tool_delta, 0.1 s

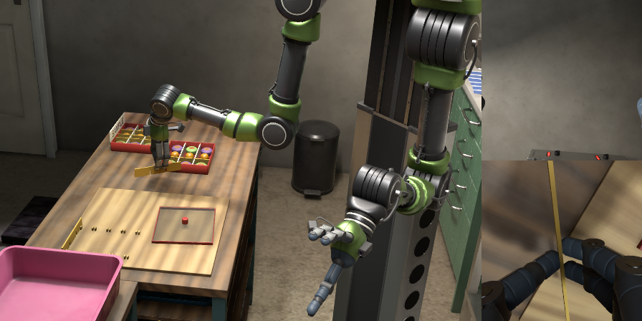R -227 927 1808, 1 99 -11, 46 -10 -88, 0, tips 0 -8 145, 12 7 146, -12 7 146. L 151 660 898, -57 0 -82, 0 100 0, 126, tips 0 75 145, 12 -74 147, -12 -74 147. Base. Camera 1023, 1 45 89, 100 -3 0

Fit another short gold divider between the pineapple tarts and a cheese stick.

R558448492502497528500t500510496i500493497m500493497 L500500500i500500500m500500500 B500500500
